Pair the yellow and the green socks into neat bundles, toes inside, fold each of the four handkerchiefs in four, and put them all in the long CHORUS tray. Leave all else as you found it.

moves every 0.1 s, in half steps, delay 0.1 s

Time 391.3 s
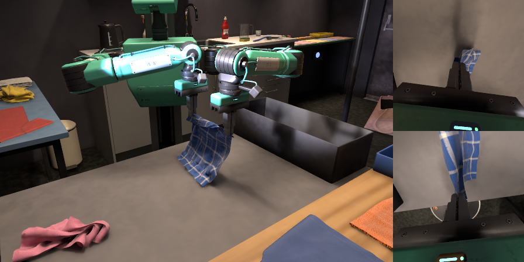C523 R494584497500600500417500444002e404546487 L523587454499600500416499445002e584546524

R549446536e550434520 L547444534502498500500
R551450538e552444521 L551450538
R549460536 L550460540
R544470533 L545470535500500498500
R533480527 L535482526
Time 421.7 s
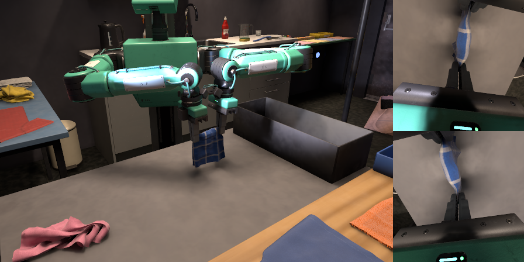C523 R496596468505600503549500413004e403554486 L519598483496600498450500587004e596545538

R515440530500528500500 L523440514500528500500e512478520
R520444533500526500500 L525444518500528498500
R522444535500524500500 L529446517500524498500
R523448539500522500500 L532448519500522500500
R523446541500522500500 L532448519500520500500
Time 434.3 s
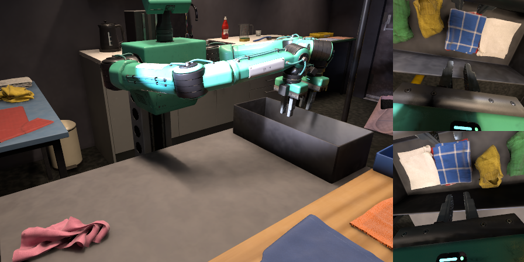C523 R581588504500599510556508418022e493548471 L602589520491600504445492583022e613543610

R480450524493500495500 L480450526493500495500
R481456522495500495500 L483456521493500495500
R486466515495500497500 L487466517495500497500e497484517
R490478512 L490476510498500498500
R493488507 L493486505
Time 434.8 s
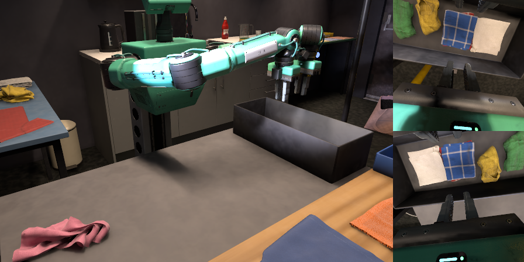C523 R576576510504600503556500417022e491540471 L598577526495600498444499583022e612539618

hold
R498498500500500498500
hold
hold
hold
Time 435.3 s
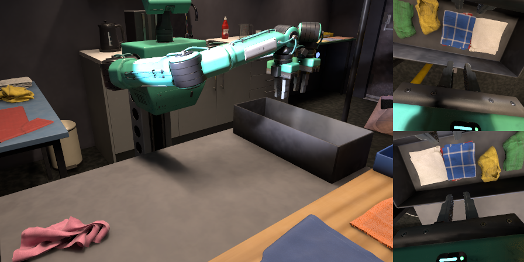C523 R576575511505600503556500417022e491540471 L598576526495600498444499583022e612538618

B499501493
B497501481
R496498499 B494502466
B492503453
B490505442
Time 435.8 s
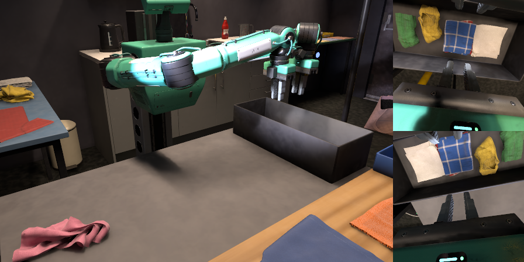C523 R568575502505600502549500413022e480540470 L591576516495600498452499588022e613538607

B489506433
B488506426
B488506423
B488506422
B488506424
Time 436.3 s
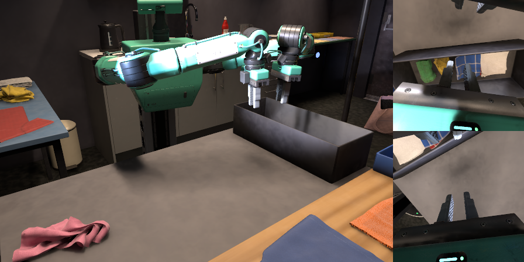C523 R544575484506600501527500404022e454540473 L569576493495600499473499596022e612538579

B488505429
B490505437
B491504446
B493503458
B495502472
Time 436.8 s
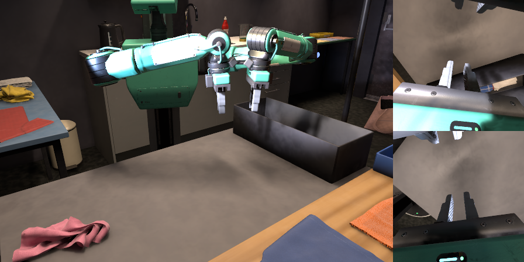C523 R514575472506600500503500400022e421540484 L541576474495600501497499600022e602538544

B498501487
hold
hold
R482498491500502500513 B500500500
R464498480500506502500
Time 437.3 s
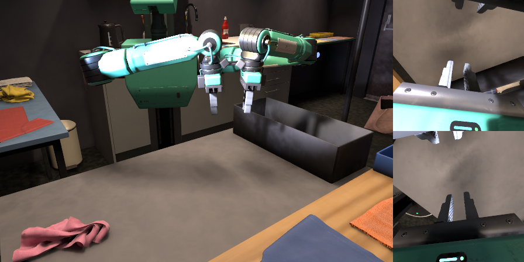C523 R511575471506600500500500400022e418540485 L539576472495600501500499600022e601538541

R447500467500510502500
R438502458500512502500
R433504455501512504500
R433506455501510504500
R433508455501510504500e452502494
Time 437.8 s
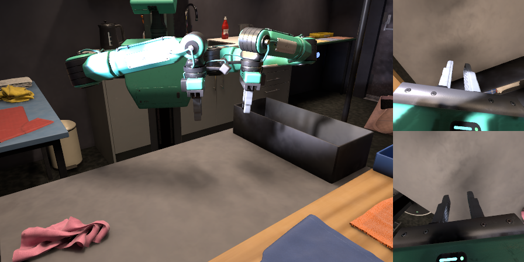C523 R495576460503600500491500400035e406542483 L538576472495600501500499600022e601538541

R431508455500510502500
R431508455500510502500
R433508455501510504500
R433510455499514504500
R435510455498516502500
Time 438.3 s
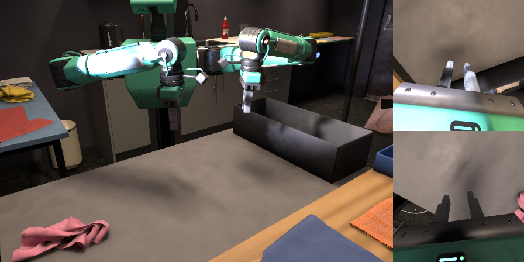C523 R478579448500600500481500402035e393543482 L538576472495600501500499600022e601538541

R435514455500520500500
R435516455500522500500e460508501
R435520457500522500500
R435520457500520500500
R435522457500520500500
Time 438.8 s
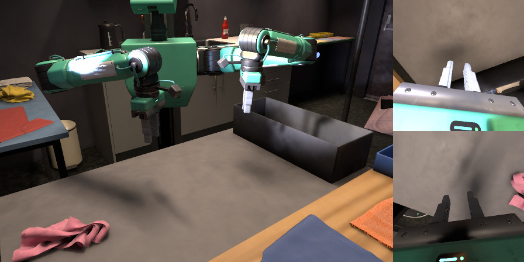C523 R463583438500600500465500406035e384545482 L538576472495600501500499600022e601538541

R435524457498520500500
R438526458498520500500
R438526458500520500500
R438528458500520500500e480510502
R438528458500520500500
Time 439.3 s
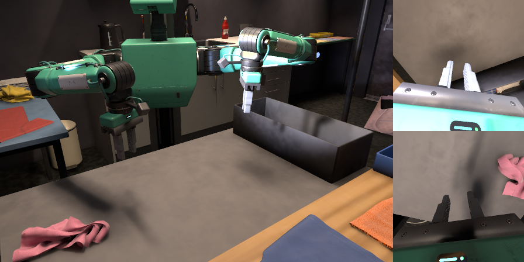C523 R447590426500600500449500414035e375550483 L538576472495600501500499600022e601538541

R438528458500520500500
R440530458500522500500
R440532460498522500500
R438530460498522500500
R438532460500518500500
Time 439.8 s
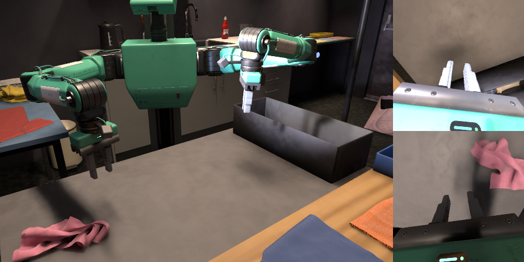C523 R432598415500600500433500425035e369553484 L538576472495600501500499600022e601539541

R440532460500514500500e498512500
R440534462498510500500e498510498
R438534462498510502500
R438538462500510502500
R443536463500510500500
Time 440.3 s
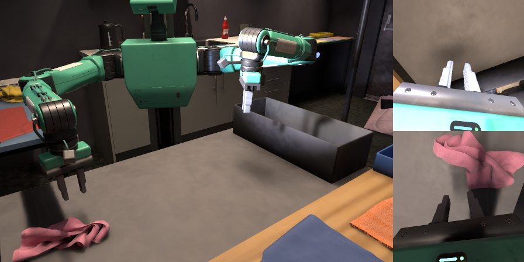C523 R416607405500600500425500434035e367557485 L538576473495600501500499600022e601538541

R448534469498510500500
R455532473498510500500
R466526482498510500500
R478518490
R489508496500504500500
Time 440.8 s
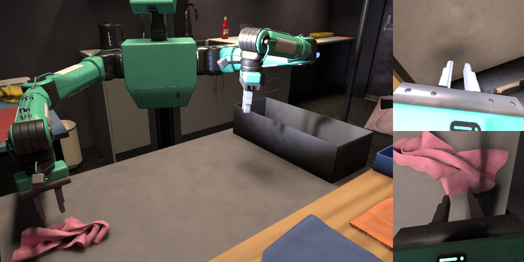C523 R404616398500600500419500441035e369561484 L538576472495600501500499600022e601538541

R496502501
R500498502500500500500
hold
R498498502
R501504504
R505530505498494500500
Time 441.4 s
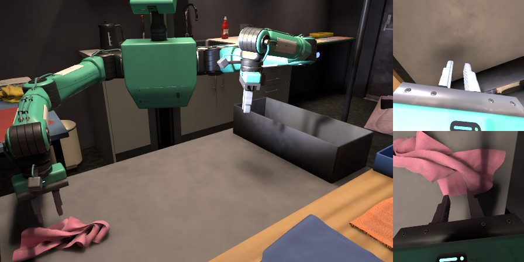C523 R404617397500600500419500441035e369562484 L538576472495600501500499600022e601538541

R511554506498490500500
R509544506500492500500
R505516505
hold
hold
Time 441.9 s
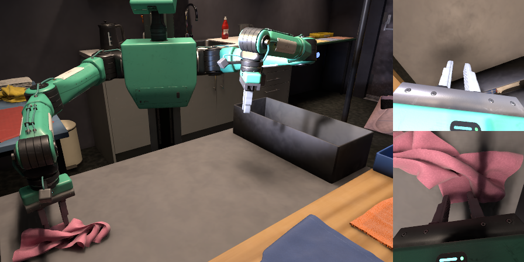C523 R405625398500600500422500437035e370566484 L538576472495600501500499600022e601538541

hold
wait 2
R498502502
R498510502
R500516502
R500514502
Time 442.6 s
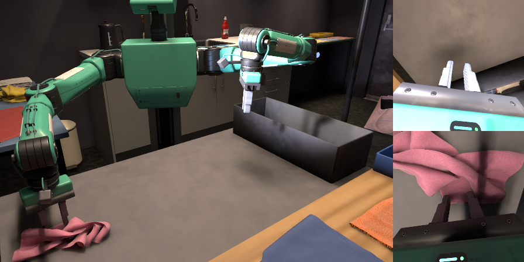C523 R405626398500600500422500437035e370567484 L538576472495600501500499600022e601538541

R498510502
R498510502
R498508502
hold
R498506502
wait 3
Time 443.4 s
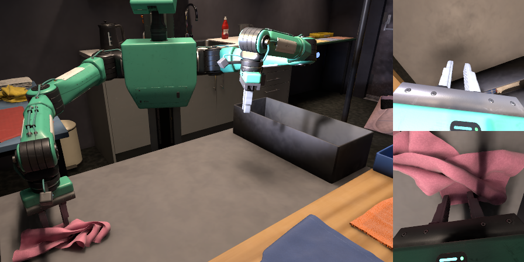C523 R405627398500600500422500437035e371567484 L538576473495600501500499600022e601538541

R498504511
R498504523500502500500
R497504541500504500500
R500504557500506498500
R501504565502508498500
R506504566502508500500
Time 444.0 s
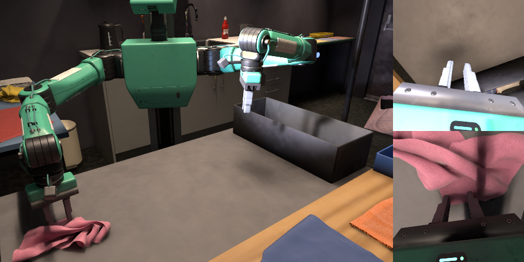C523 R406627404500600499421499439035e361568487 L538576472495600501500499600022e601538541

R512504565502508500500
R516502566502510500500
R521502563502512500500
R527502560502516500500
R532502557502520498500
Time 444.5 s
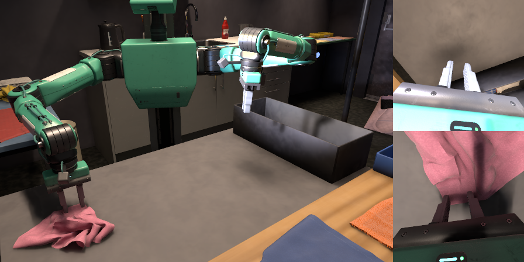C523 R410627421500600499415499447035e349570493 L538576473495600501500499600022e601538541

R534502557502524498500
R538502554502526500500
R540502554502528500500
R542502552502528500500
R543502549502526500500
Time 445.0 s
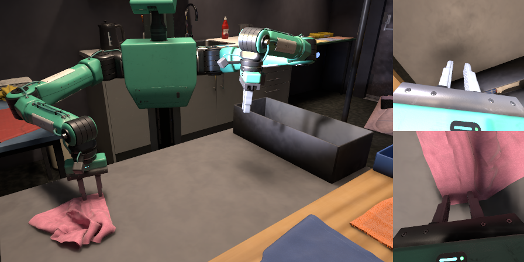C523 R418627433500600499406500465035e347572494 L538576472495600501500499600022e601538541

R546502545502526500500
R550502542502526498500
R554502539502528498500
R555502535502532500500
R558502530500532500500
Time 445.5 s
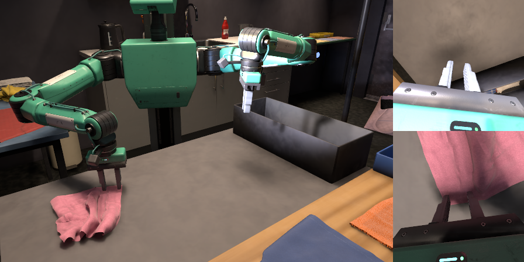C523 R430627443500600500401500488035e351574492 L538576472495600501500499600022e601538541

R557502526500532500500
R559502524500530500500
R561502522502530500500
R562502519502530498500
R562502517500530498500
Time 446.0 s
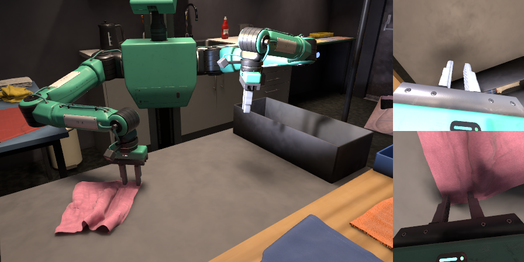C523 R445627449500600500401500516035e361577488 L538576473495600501500499600022e601538541

R562502515500528500500
R562502515500528500500
R564502515500528500500
R563502513500526500500
R563502511500524498500
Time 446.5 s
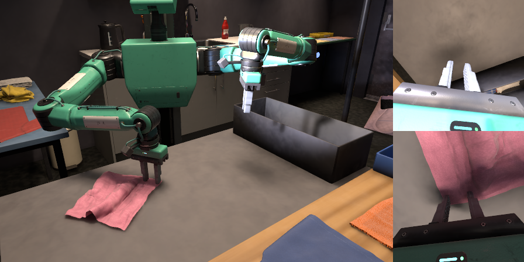C523 R461627452500600500409500541035e375579485 L538576472495600501500499600022e601538541

R561502510500524498500
R560502508500524500500
R562502503500522500500
R563502501500522500500
R563502501500520500500
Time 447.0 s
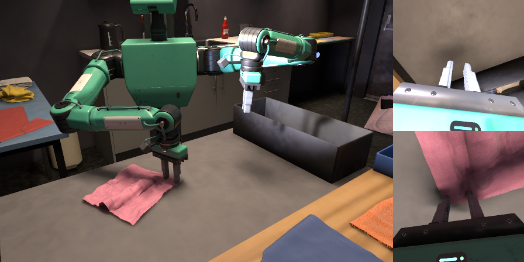C523 R479627454500600500420500560034e393581484 L538576473495600501500499600022e601538541

R563502499500520500500
R562502497500520498500
R559502498500520498500
R553502499500518500500
R542502497500514500500
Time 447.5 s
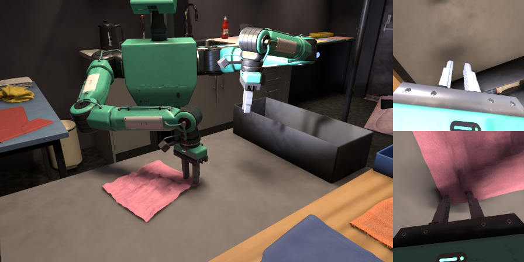C523 R493627453500600500431500572034e406581485 L538576473495600501500499600022e601538541

R532502498500510500500
R518502499
R508502501500502498500
hold
hold
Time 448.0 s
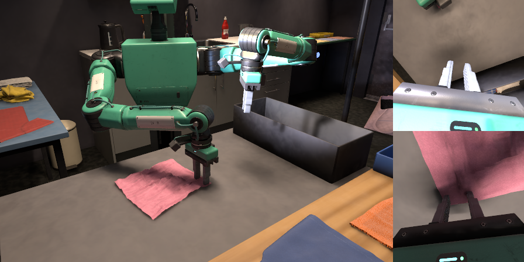C523 R501627452501600500437501578035e414580486 L538576473495600501500499600022e601538541

R500502502
R508502497500502500500
R514502489
R525502481500502500500
R533502478500504500500
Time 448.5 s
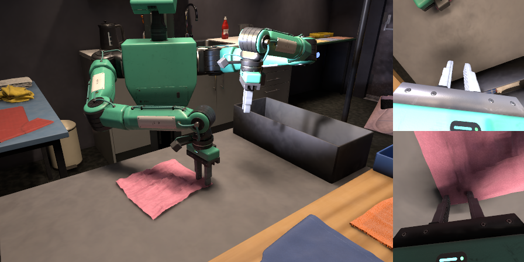C523 R502627451501600500438500578035e416580486 L538576473495600501500499600022e601538541

R536502475
R536502473500504500500
R534502476500504500500
R529502481498504500500
R520502486
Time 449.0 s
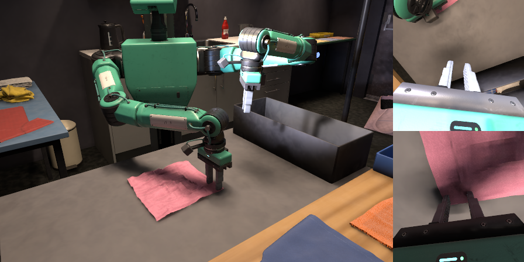C523 R511627444500600501440500580034e430576490 L538576473495600501500499600022e601538541

R514500489500502500500
hold
hold
hold
R496486503500496500500 L502498502499494496514
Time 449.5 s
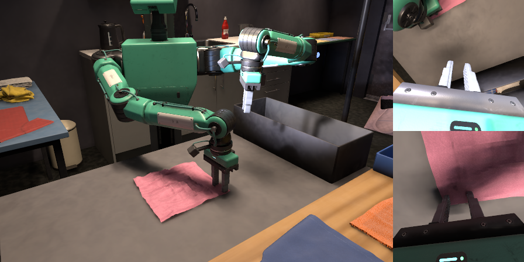C523 R515627442500600500442500581034e436574492 L538576472495600501500499600022e601538541

R492468503498492500500 L506500499499486494500
R487456506498486500500 L509504494501476492500
R478454512500480498500 L508508488501470492500
R474466513500474498500 L507510484501468496500
R474478513500470500500 L503508481500466498500
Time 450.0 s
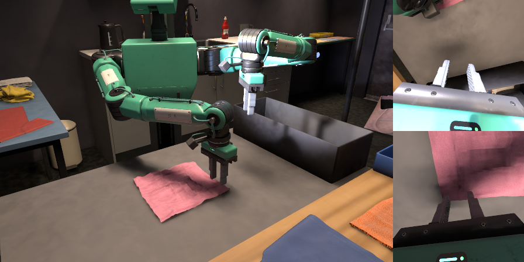C523 R512619443500600499432501574035e430572489 L541578470500600500482500598036e600538540

R470484515500468502500 L502508477500466500500
R463484519500468500500 L501508473500466500500
R457486520500468500500e449502485 L499512470500466500500
R453486522502468500500e449500485 L496512468498466500500
R453486522502468500500e449500487 L496514466498468500500e484498478
